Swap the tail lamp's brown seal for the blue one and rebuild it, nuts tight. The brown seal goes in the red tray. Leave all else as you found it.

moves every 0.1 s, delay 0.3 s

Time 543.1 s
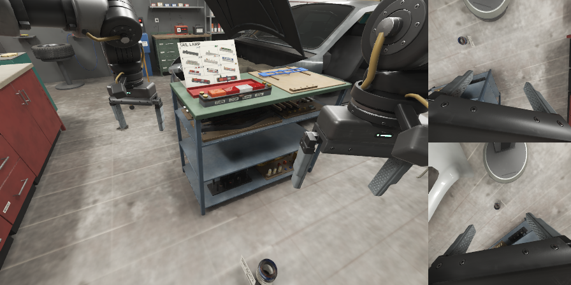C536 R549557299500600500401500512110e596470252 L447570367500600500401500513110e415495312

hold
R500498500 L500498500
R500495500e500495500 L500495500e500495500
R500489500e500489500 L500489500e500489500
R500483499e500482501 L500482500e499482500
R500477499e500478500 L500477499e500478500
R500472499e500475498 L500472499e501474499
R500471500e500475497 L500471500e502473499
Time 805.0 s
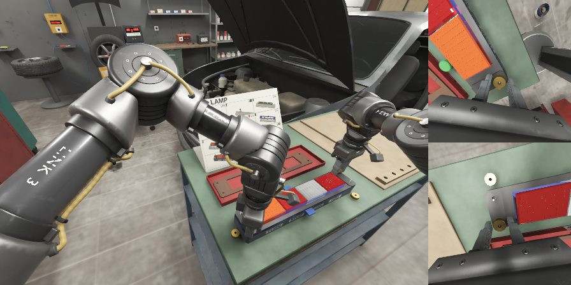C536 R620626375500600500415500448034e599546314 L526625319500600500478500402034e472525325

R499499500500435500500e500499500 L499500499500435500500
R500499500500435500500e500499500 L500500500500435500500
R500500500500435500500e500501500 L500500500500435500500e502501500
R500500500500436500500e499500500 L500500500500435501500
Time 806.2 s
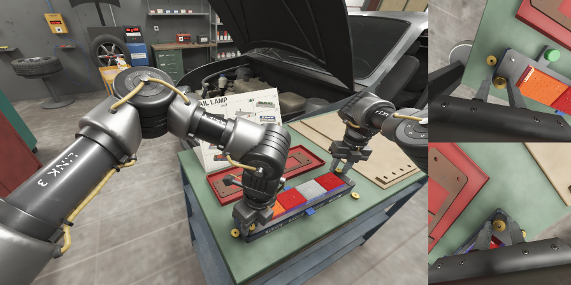C536 R620626375500600500600500495034e599545314 L526625319500600500573500568034e470533328

R500500499500435500500e502498499 L500500499500435500500e499500500
R500500500500438500500 L500500500500438500500
R500499500500458500500 L500500500500458500500e499502501
R500499500500480500500 L500499500500480500500
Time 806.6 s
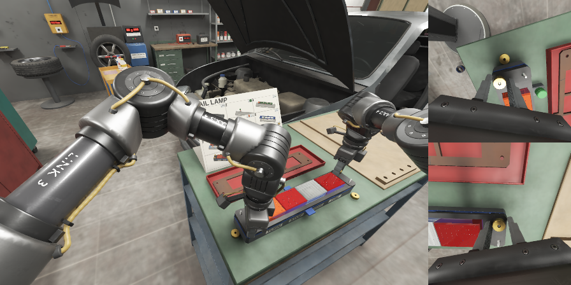C536 R620626375500600500571500571034e599545314 L526625319500600500498500600034e470533328

hold
hold
R499500500
R499500500500500500466 L500500500500500500466
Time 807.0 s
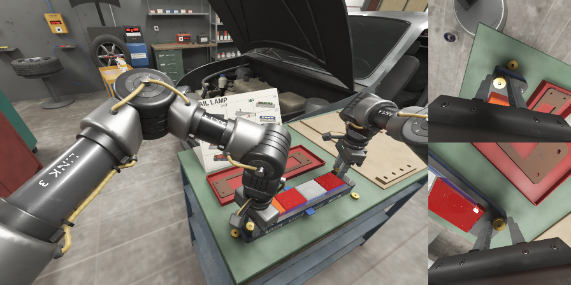C536 R620626375500600500520500598034e601543313 L526625319500600500443500582034e470534328

hold
hold
hold
hold
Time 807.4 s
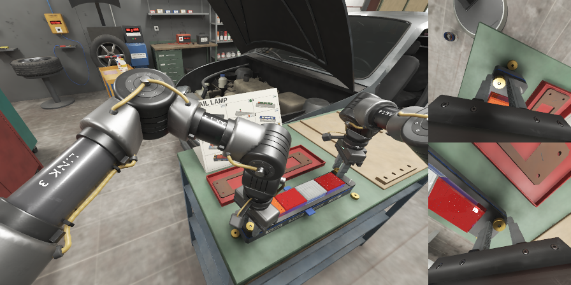C536 R620626375500600500519500598033e601543313 L526625319500600500443500582025e470534328

hold
R500500500500513500500 L499500500500513500500
R500500500500536500500 L499500500500535500500
R500500500500555500500e489519506 L500500500500553500500e502488496
R500500500500563500500 L500500500500561500500
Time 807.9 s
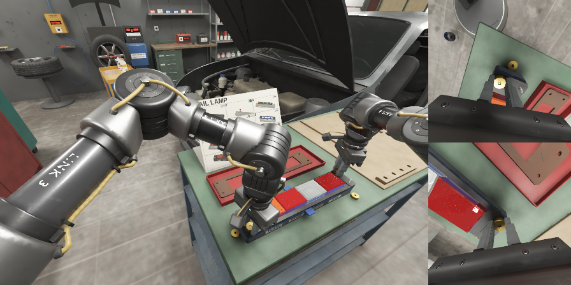C536 R620626375500600500520500598023e601543313 L526625319500600500443500582023e470534328

R500500500500566500500e490514505 L500500499500564500500
R500500500500566500500e496505502 L499500499500564500500
R500500500500566500500e500500500 L500500499500564500500
R500500500500566500500e499501500 L500500499500564500500
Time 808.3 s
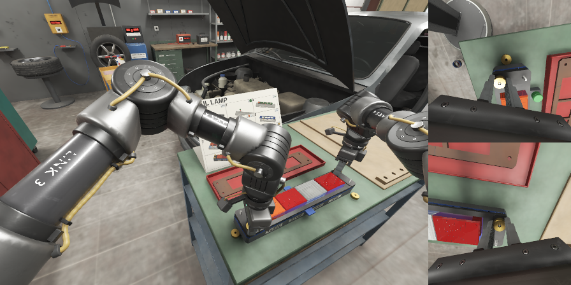C536 R620626375500600500577500564023e598548315 L526625319500600500506500600023e471531327

R501500501500565500500e498502501 L500500499500564500500
R501500501500565500500e499501501 L499500499500564500500
R501500501500566500500e500500500 L499500499500564500500
R501500500500566499500e501500500 L499500499500564500500e507485490
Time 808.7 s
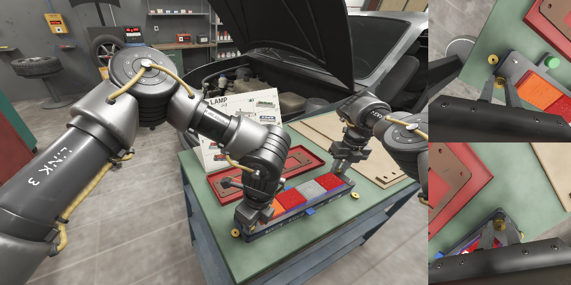C536 R620626375500600500599500484023e597549315 L526625319500600500577500563023e472526325

R501500500500565499500e500501501 L499500499500563500500
R501500500500565499500e500501500 L499500499500564500500e503494496
R501500500500566499500e499501500 L499500499500564500500e500500500
R501500500500566499500e500500500 L499500499500564501500e499503502
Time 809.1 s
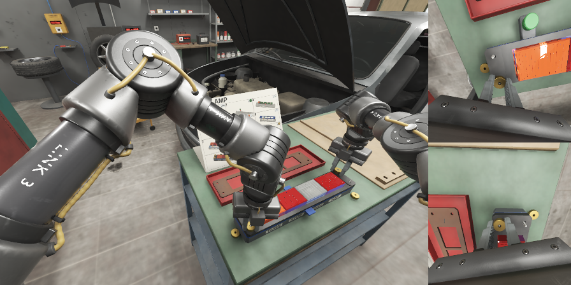C536 R619626375500600500553500415023e596549315 L526625319500600500599500486023e474520322

R501500500500566500500e500500500 L499500499500564501500e500501501
R501500500500566500500e499500500 L499500499500564500500e500501500
R501500500500566500500e499501500 L499500499500564500500e500500500
R501500500500567500500e499501500 L499500500500565500500e500500499
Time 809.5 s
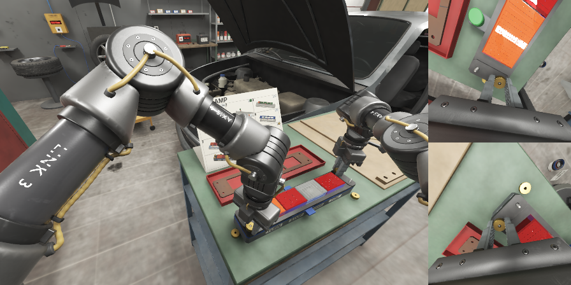C536 R619626375500600500471500404023e596550315 L526625319500600500557500418023e475519321

R501500500500555500500e500501500 L499500500500554500500
R501500500500533500500 L500500500500532500500
hold
hold
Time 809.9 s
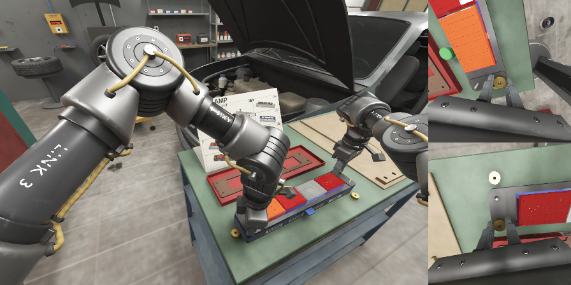C536 R620626375500600500410500456025e596550315 L526625319500600500480500402025e475519321

hold
R501500499500501500516 L500500499500501500516
hold
hold
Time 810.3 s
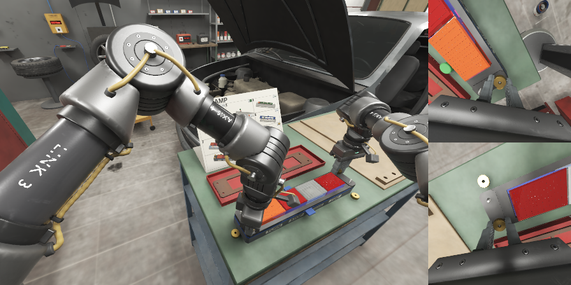C536 R620626375500600500404500473025e596550315 L526626319500600500463500407024e475518320

hold
R499494500 L500495500
R499484500e501487498 L500486500500499500500
R500477498500488500500e508475494 L499480500500489500500
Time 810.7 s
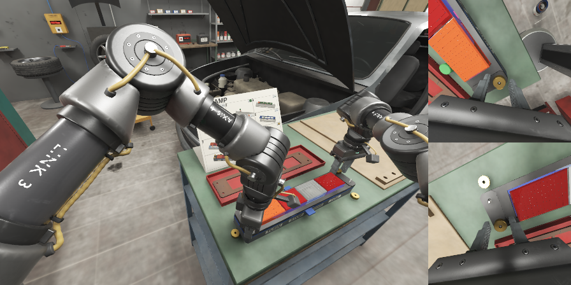C536 R620626375500600500403500474041e596550315 L526626319500600500463500407040e475518320

R503478493500468500500e518466488 L497480500500471500500
R505485488500449500500e524468485 L496486500500453500500
R506493486500439500500e525478485 L495493500500442500500
R506498487500435500500e524488486 L495498501500438500500
